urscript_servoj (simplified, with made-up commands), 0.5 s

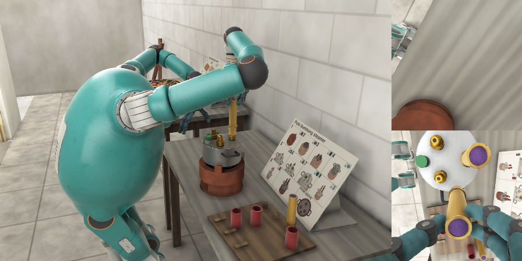R joints 119 51 -66 103 112 -101 83, 417 -61 400, 0 -1 -100, 100 -2 0, 19, tips 0 -18 145, 12 17 147, -12 18 146. L joints 97 84 -84 133 -91 76 101, 363 245 191, 0 2 -100, 87 50 1, 126, tips 0 95 132, 12 -93 134, -12 -93 134. Torso joints 444. Base. Camera -86 -1190 769, 28 89 -37, 95 -31 -2
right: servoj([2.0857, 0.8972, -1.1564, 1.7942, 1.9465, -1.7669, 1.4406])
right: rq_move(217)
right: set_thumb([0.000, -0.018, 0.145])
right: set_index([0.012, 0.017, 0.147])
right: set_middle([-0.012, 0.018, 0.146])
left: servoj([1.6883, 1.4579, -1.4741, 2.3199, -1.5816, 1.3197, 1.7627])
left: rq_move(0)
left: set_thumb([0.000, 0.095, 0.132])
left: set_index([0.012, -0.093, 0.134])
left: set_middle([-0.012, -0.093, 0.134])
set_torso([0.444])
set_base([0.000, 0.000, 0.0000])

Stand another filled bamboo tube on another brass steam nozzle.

right: servoj([2.2045, 0.6407, -1.1744, 1.6644, 1.9780, -1.7398, 1.5937])
right: rq_move(247)
right: set_thumb([0.000, -0.009, 0.142])
right: set_index([0.012, 0.008, 0.144])
right: set_middle([-0.012, 0.010, 0.144])
left: servoj([1.6876, 1.4571, -1.4745, 2.3196, -1.5822, 1.3187, 1.7630])
left: set_thumb([0.000, 0.095, 0.131])
left: set_index([0.012, -0.094, 0.134])
left: set_middle([-0.012, -0.094, 0.134])
set_base([0.000, 0.000, -0.0001])
